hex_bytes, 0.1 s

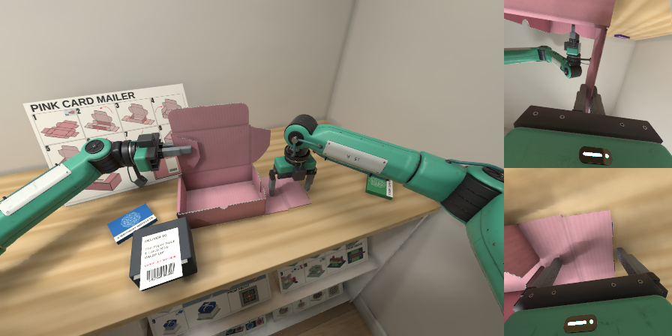R 121 474 462, -2 100 -1, 97 2 23, 110. L -177 320 468, 98 2 21, -21 -4 98, 8. Base. Camera 488, 0 64 77, 100 0 0

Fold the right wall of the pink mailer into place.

8007FF8007F38027FC358800800800800800800FFD800800800
